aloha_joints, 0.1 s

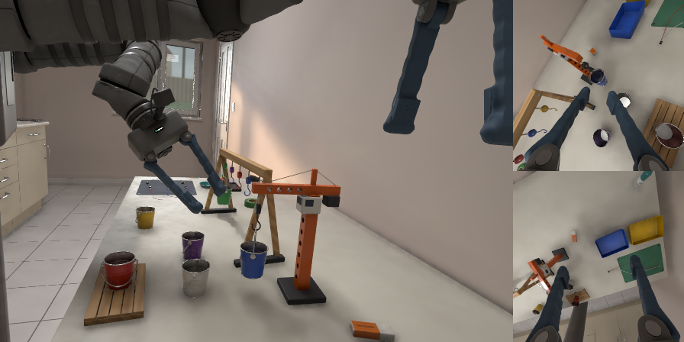R joints 99 10 75 73 36 133 78, 451 -652 1120, 0 0 -100, -52 -85 0, 124. L joints 102 -17 -109 102 -151 64 -150, 384 -320 969, 45 -55 -70, -87 -7 -50, 36. Camera 151 -777 1114, 59 79 -18, 81 -58 8
[1.786, -0.297, -1.908, 1.783, -2.643, 1.125, -2.627, 0.29, 1.730, 0.178, 1.313, 1.267, 0.634, 2.318, 1.364, 1.00]

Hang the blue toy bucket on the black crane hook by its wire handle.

done
